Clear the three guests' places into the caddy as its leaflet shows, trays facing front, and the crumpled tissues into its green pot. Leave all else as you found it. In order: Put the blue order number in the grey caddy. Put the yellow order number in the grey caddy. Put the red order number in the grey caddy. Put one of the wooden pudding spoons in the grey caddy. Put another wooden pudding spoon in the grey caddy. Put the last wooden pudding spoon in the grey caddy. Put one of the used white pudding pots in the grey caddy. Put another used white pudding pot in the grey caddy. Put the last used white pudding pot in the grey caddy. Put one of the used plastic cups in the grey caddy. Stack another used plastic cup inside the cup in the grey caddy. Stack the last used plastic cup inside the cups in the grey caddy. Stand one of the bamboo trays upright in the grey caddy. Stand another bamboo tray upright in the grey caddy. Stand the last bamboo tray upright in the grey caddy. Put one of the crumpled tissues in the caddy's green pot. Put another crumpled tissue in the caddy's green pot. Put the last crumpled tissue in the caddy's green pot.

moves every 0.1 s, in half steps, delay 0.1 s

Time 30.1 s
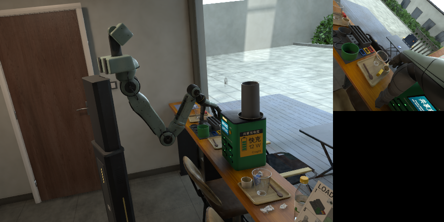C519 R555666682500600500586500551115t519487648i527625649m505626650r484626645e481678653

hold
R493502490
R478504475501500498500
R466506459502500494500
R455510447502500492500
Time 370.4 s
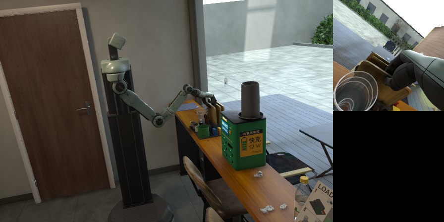C519 R575677786531595507594468516002t519545648i530565650m508566650r487551567e464683752

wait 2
R500500500t502511497i499493498m499495498
Rt500499500i500499500m500499500
Ri500501500m500501500
hold
Rt500500499i500501500m500502500
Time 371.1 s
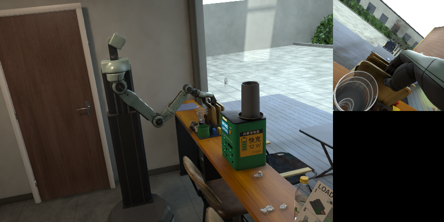C519 R575677786531595507594469516005t519542648i530567650m508566650r487551567e464683752

R500500500500502500500i500501500m500502500
Rt500496500i500505500m500507500r500500501
Rt500494501i500507500m500510500r500498506
Rt500494501m500512500
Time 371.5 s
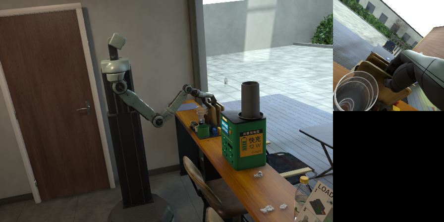C519 R575677786531595507594468515013t519538648i530572650m508568648r487550571e464683752

Rt500498501m501512502r500499506
Rt500501500m501513503r500499507
hold
Rm501513504
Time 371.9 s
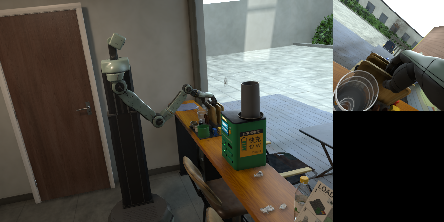C519 R575677786531595507594468514016t519538648i530574650m508571647r487548579e464684752

Rm501514504r500500502
Rm501515504r500500501
R508498501m501515505
R508492503m501516505
R510486503500498500500
R512480503m501515504
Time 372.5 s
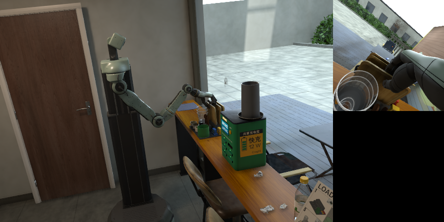C519 R575676786531595507594468514017t519538648i530574650m508573649r487548580e465683753

R514480502
R516480502m500509503
R512476501m500507503
R508466501m500507503
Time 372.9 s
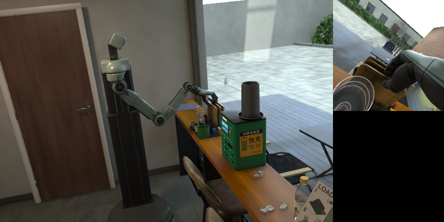C519 R577669786531595507594468515023t519538648i530574650m509585653r487548580e468680753

R504474500m500496499
Rm500490497
Rm500490497
hold
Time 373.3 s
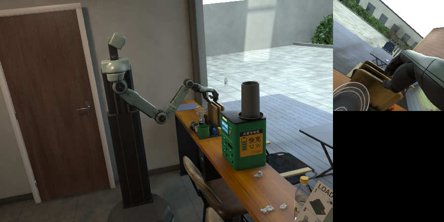C519 R578666786531595507594468515020t519538648i530574650m509579651r487548580e470678754

hold
Rt500498501i500503501m500498499
Rt500488503i499515503m499491493
Rt500472503i498531503m498478472
